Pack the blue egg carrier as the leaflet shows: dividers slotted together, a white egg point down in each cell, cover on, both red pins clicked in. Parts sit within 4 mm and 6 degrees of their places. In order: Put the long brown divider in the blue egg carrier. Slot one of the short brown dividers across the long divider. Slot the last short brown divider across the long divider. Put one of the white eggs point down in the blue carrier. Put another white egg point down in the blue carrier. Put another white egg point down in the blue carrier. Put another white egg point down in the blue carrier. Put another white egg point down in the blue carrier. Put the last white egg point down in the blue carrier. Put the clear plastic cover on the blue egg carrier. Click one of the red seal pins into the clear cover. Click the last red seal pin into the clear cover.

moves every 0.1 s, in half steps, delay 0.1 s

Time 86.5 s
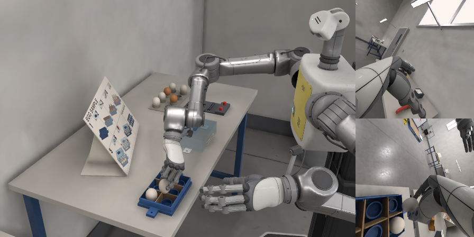C529 R492706504459590482538499407021t514524634i516575635m507548568r489547560e533642615 L526640420415526545551527581104t509510633i525388635m507387635r489387631e665663412

Rt500514497
R504498504t500514497
Rt500514497
Rt500514497
Rt500514497
Rt500514497
R504500502t500514497
R506516501500500498500t500514497
R508534501t500514497
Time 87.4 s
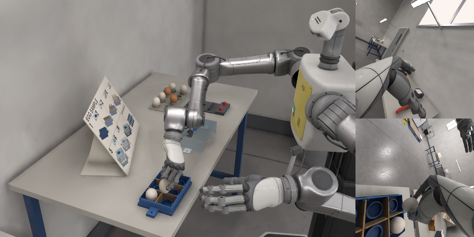C529 R492706504459590482537499407021t514524634i516575635m507548568r489547560e533642615 L526640420415526545551527581104t509510633i525388635m507387635r489387631e665663412

R506544501498500498500t500514497
R504548504498500498500t500514497
R504544504t500514497
R504536502t500514497
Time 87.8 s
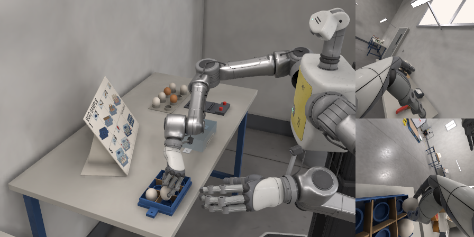C529 R493715504461590482538497407021t514524634i516575635m507548568r489547560e534648615 L526640420415526545551527581104t509510633i525388635m507387635r489387631e665663412

R504522500t500514497e501508488
R502512502t500514497e501504494
R502504502t500514497
Rt500514497
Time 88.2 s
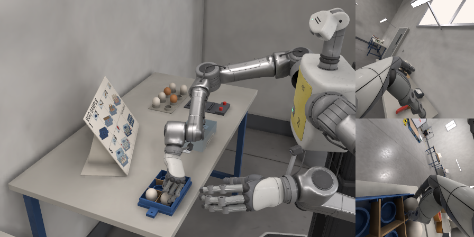C529 R493721504461590482538497407021t514524634i516575635m507548568r489547560e534651614 L526640420415526545551527581104t509510633i525388635m507387635r489387631e665663412

Rt500514497
Rt500514497
Rt499511498i501490498
Rt500504500i501497500
Rt500499500i500501500
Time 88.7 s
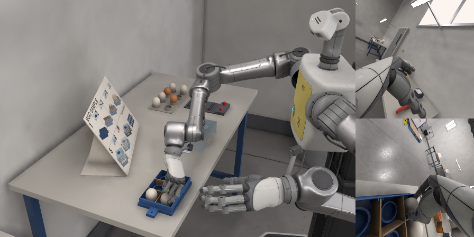C529 R493721504461590482538497407022t514524634i516575635m507548568r489547560e534652614 L526640420415526545551527581104t509510633i525388635m507387635r489387631e665663412

hold
Rt500499500i500501500
hold
Rt500497500i500503500
Ri500503500
Ri500503500m500500501r500500501
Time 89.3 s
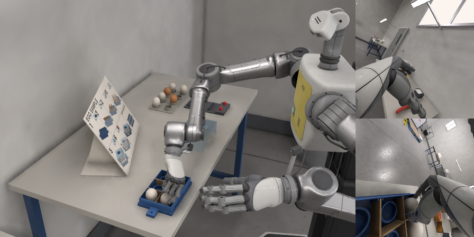C529 R493721504461590482538497407026t514521634i516578635m507548568r489547560e534651614 L526640420415526545551527581104t509510633i525388635m507387635r489387631e665663412

Ri500502500m500499506r500498505
R502494502i500502500r500499505
R502476504m500500507r500499506
R503456508i500501500m500500506r500499506
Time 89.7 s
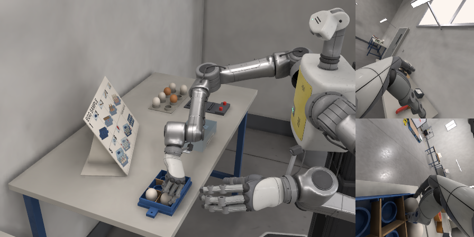C529 R493721504461590482538497407029t513520634i516581635m507547573r489545564e534651614 L526640420415526545551527581104t509510633i525388635m507387635r489387631e665663412

R502436526500504500500m500500505
R498428548500506500500m500500503r500499503
R494440577500510500500m500500502r500499502e502460572
R494462597500512500500e507466584
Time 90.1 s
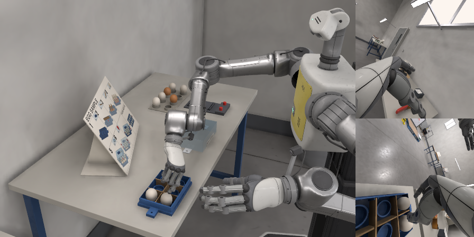C529 R493711507461590482536497407029t513519634i516582635m507547579r489544570e534644621 L526640420415526545551527581104t509510633i525388635m507387635r489387631e665663412

R491478607500514500500
R491490609500514498500
R491496609500514498500
R491500609500514500500
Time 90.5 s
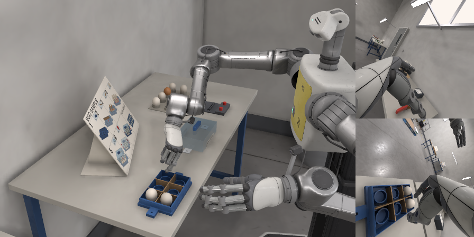C529 R491704531459590486526497403029t513519634i516582635m507547580r489543571e537640640 L526640420415526545551527581104t509510633i525388635m507387635r489387631e665663411

R491500609500514500500
R491498609502514500500
R493500609502514500500e538484573
R493500609500514500500
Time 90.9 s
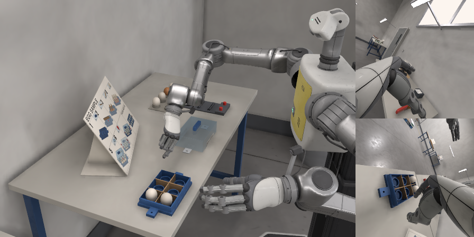C529 R488703554458590491516497401029t513519634i516582635m507547580r489543571e544639659 L526640420415526545551527581104t509510633i525388635m507387635r489387631e665663412

R491500609500514500500
R491498609500514500500
R491498609502514500500
R491500609502514500500
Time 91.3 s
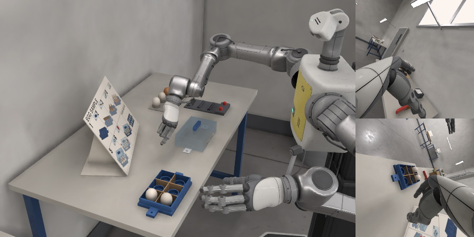C529 R486704577456590495505497400029t513519634i516582635m507547580r489543571e554637674 L526640420415526545551527581104t509510633i525388635m507387635r489387631e665663411

R491500607500514500500e546482550
R491498607500516500500e546478544
R491498609502516500500
R491500609502514500500
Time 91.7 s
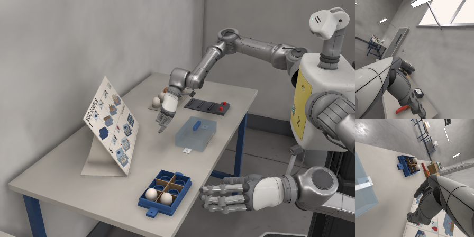C529 R484704600456590500495497400029t513519634i516582635m507547580r489543571e564633685 L526640420415526545551527581104t509510633i525388635m507387635r489387631e665663412

R491498607500514500500
R491498609500514500500
R491500609502514500500
R491500609502514502500e534488521
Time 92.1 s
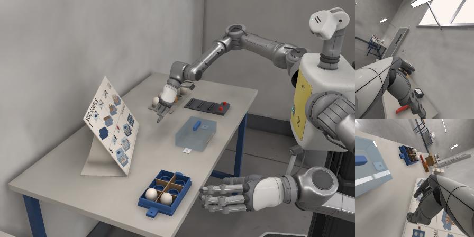C529 R481704624456590504484497401029t513519634i516582635m507547580r489543571e574630693 L526640420415526545551527581104t509510633i525388635m507387635r489387631e665663412

R491498607502514502500
R491498607500514500500
R491498607500514500500
R491500609502516500500
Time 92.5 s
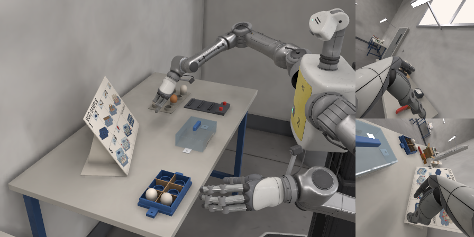C529 R479704647456589509474497403029t513519634i516582635m507547580r489543571e582629698 L526640420415526545551527581104t509510633i525388635m507387635r489387631e665663411

R491498609502516500500e515502509
R491498609502514500500
R489500607500514500500
R491504605500514500500
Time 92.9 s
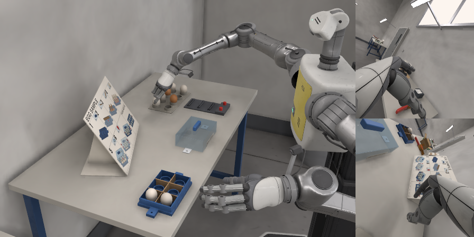C529 R477704670457589514464498407029t513519634i516582635m507547580r489543571e586630700 L526640420415526545551527581104t509510633i525388635m507387635r489387631e665663411

R491508605502514500500e498514498
R491514603502514502500
R493522585502512502500
R497530560502510500500
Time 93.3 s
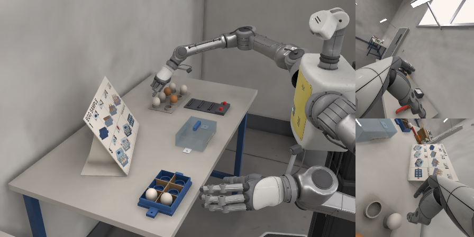C529 R474706693459589518455497411029t513519634i516582635m507547580r489543571e587635700 L526640420415526545551527581104t509510633i525388635m507387635r489387631e665663412

R499526532
R501520512
hold
hold
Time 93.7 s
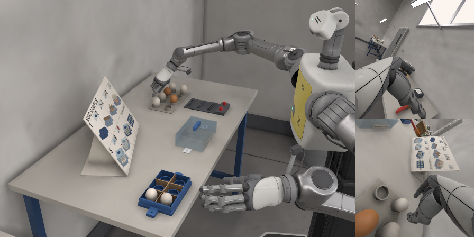C529 R473712702460589520451498413029t513519634i516582635m507547580r489543571e585640700 L526640420415526545551527581104t509510633i525388635m507387635r489387631e665663412

R502498500
hold
hold
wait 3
R500496498
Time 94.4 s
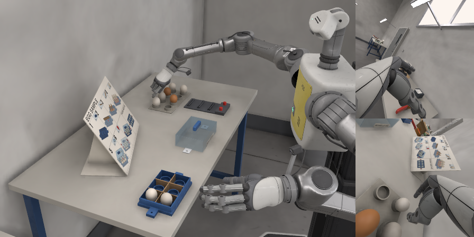C529 R473712702460589521451498413029t513519634i516582635m507547580r489543571e585640699 L526640420415526545551527581104t509510633i525388635m507387635r489387631e665663412

hold
R502498498
hold
hold
R502514498
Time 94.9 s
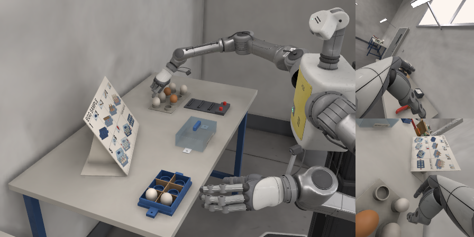C529 R473712701460589521451498413029t513519634i516582635m507547580r489543571e585640699 L526640420415526545551527581104t509510633i525388635m507387635r489387631e665663412

R502530496
R502536496
R502532498e487514493
R502524500
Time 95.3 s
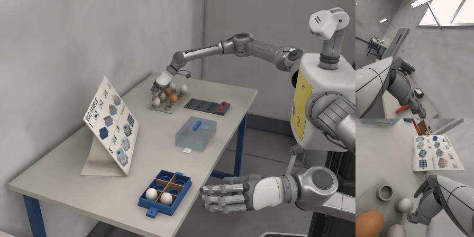C529 R473717701460589521451498413029t513519634i516582635m507547580r489543571e584643699 L526640420415526545551527581104t509510633i525388635m507387635r489387631e665663412

R502512500
hold
R502500500
hold
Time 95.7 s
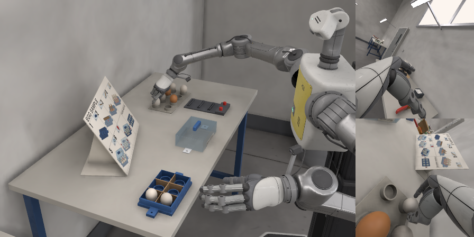C529 R473721701460589521451498413029t513519634i516582635m507547580r489543571e583644698 L526640420415526545551527581104t509510633i525388635m507387635r489387631e665663412

hold
Rt500501500i500499500
Rt501505500i500496500
hold
Rt501504500i500496500
Rt501504500i500496500
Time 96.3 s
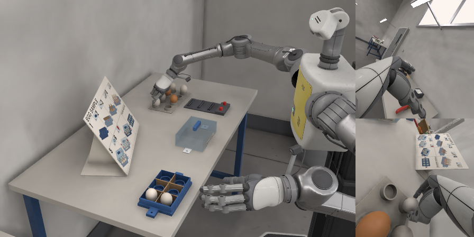C529 R473721701460589521451498413024t514523634i516579635m507547580r489543571e583644698 L526640420415526545551527581104t509510633i525388635m507387635r489387631e665663412

Rt500499500i500496500
Rt500502500i500498500
Rt501508499i501493499m500500498r500500498
Rt501515497i501489497m500500496r500500497
Rt501514497i502487497r500500497
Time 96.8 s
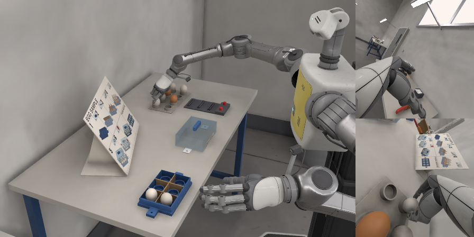C529 R473721701460589521451498413022t514524634i516577635m507547580r489543571e583644698 L526640420415526545551527581104t509510633i525388635m507387635r489387631e665663412

Rt501515497i501486497m500500497r500500497
Rt501515497m500500497r500500497
R502496500t501515497m500500497r500500497
R502482500t501515497i502486497m500500497r500501497
